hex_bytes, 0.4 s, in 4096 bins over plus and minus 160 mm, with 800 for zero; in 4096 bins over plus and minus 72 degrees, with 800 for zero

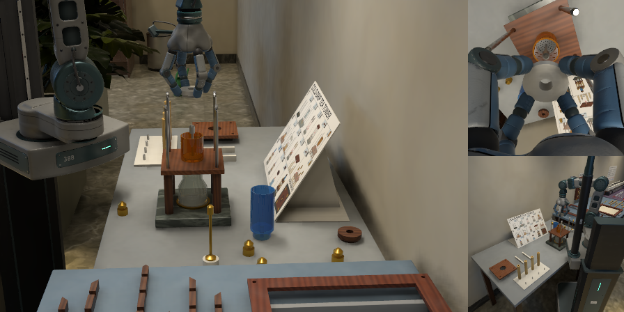R -103 403 1545, 1 100 0, 90 0 44, 51, tips 0 -35 157, 35 0 157, 0 35 157, -35 0 157. Base. Camera 1459, 0 35 94, 100 0 0

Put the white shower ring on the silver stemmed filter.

8077FBAB5800800800C5F80080080080080080080D7EF7F8800800800800800800
